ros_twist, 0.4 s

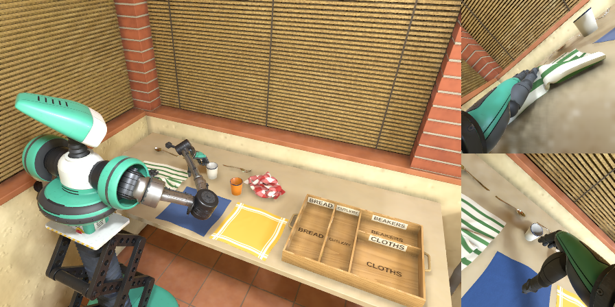R 504 -200 966, 1 1 -100, 100 -1 1, 96, tips 15 -10 123, 21 104 125, 4 104 126, -13 105 122, -28 103 103. L 447 83 780, 52 0 -85, -85 -1 -52, 29, tips 55 -104 74, 27 -143 97, 4 -153 102, -18 -145 98, -40 -123 85. Base. Camera -626 -960 1915, 76 37 -54, 44 -90 -1

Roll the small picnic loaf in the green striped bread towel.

right_twist: {linear: {x: 0.000, y: 0.000, z: 0.000}, angular: {x: 0.00, y: 0.00, z: 0.00}}
right_gripper: {position: 0.096}
right_thumb: {thumb_x: 0.000, thumb_y: 0.000, thumb_z: 0.000}
right_index: {index_x: 0.000, index_y: 0.000, index_z: 0.000}
right_middle: {middle_x: 0.000, middle_y: 0.000, middle_z: 0.000}
right_ring: {ring_x: 0.000, ring_y: 0.000, ring_z: 0.000}
right_little: {little_x: 0.000, little_y: 0.000, little_z: 0.000}
left_twist: {linear: {x: 0.041, y: 0.000, z: 0.001}, angular: {x: 0.00, y: 0.00, z: 0.00}}
left_gripper: {position: 0.029}
left_thumb: {thumb_x: 0.000, thumb_y: 0.000, thumb_z: 0.000}
left_index: {index_x: 0.000, index_y: 0.000, index_z: 0.000}
left_middle: {middle_x: 0.000, middle_y: 0.000, middle_z: 0.000}
left_ring: {ring_x: 0.000, ring_y: 0.000, ring_z: 0.000}
left_little: {little_x: 0.000, little_y: 0.000, little_z: 0.000}
cmd_vel: {linear: {x: 0.000, y: 0.000}, angular: {z: 0.000}}
